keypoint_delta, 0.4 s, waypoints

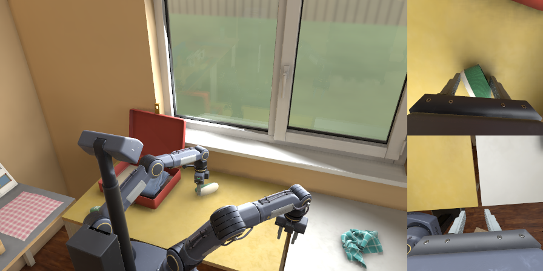R 294 1042 910, -9 100 4, 92 10 -39, 44. L -51 1214 1412, -3 99 -12, 19 12 97, 68. Base. Camera 1245, -2 52 85, 100 3 0

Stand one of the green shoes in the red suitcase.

R500500500 L496501482497502484499496493 B500500500
